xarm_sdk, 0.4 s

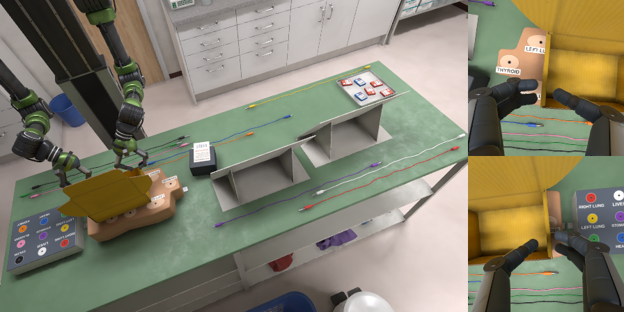R 528 -107 204, 42 -1 -91, -5 -100 -1, 25, tips 0 -21 144, 12 22 146, -12 21 146. L 539 107 190, 42 -3 -91, -3 -100 2, 21, tips 0 18 128, 12 -19 130, -12 -19 129. Base. Camera 1289 301 1078, -57 17 -81, 41 91 -9
right.set_servo_cartesian([527.5, -107.4, 204.4, -179.4, -24.7, -2.9])
right.set_gripper_position(168)
right.move_thumb(0.0, -20.6, 144.4)
right.move_index(11.5, 21.6, 145.6)
right.move_middle(-11.5, 21.2, 145.7)
left.set_servo_cartesian([539.4, 107.4, 189.8, 178.9, -25.0, -1.5])
left.set_gripper_position(138)
left.move_thumb(0.0, 18.5, 127.9)
left.move_index(11.5, -19.3, 129.7)
left.move_middle(-11.5, -19.0, 129.4)
base.move(0.0, 0.0, 0.0)

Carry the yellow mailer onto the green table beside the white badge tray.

right.set_servo_cartesian([534.4, -111.6, 164.1, -179.8, -24.8, -1.9])
right.set_gripper_position(29)
right.move_thumb(0.0, -12.1, 142.0)
right.move_index(11.5, 13.5, 143.8)
right.move_middle(-11.5, 13.0, 144.0)
left.set_servo_cartesian([546.9, 106.0, 146.9, 179.6, -25.0, -1.7])
left.set_gripper_position(158)
left.move_thumb(0.0, 21.1, 129.2)
left.move_index(11.5, -20.0, 130.8)
left.move_middle(-11.5, -19.9, 130.5)
base.move(0.0, -0.1, 0.0)
